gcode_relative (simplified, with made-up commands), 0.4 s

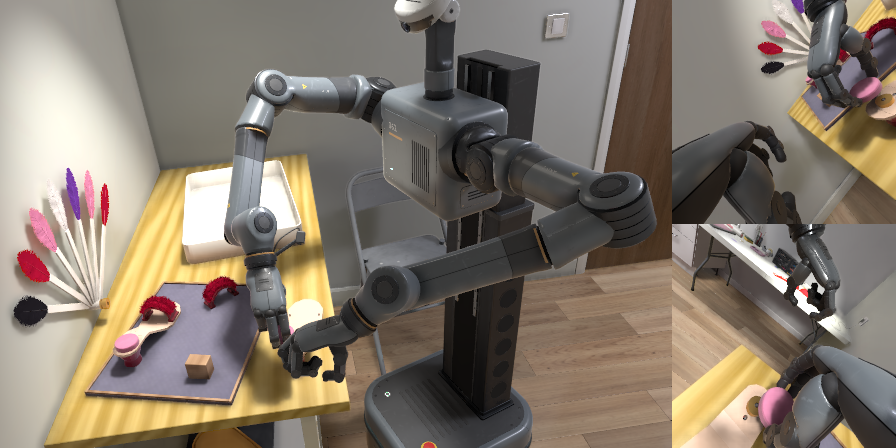R 532 143 94, -2 1 -100, 30 95 0, 44, tips 16 14 124, 26 74 125, 6 73 125, -13 42 56. L 545 335 142, 28 8 -96, -85 49 -21, 22, tips 17 -20 108, 26 -73 109, 6 -44 74, -13 -40 66. Base. Camera 746 965 815, -35 -80 -50, -90 44 -8

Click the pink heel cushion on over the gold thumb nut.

T1 G91 G1 X-16.4 Y5.4 Z-12.4 A-0.2 B0.7 C0.1 S29.4
T2 G91 G1 X0.0 Y0.0 Z0.0 A0.0 B0.0 C0.0 S22.8
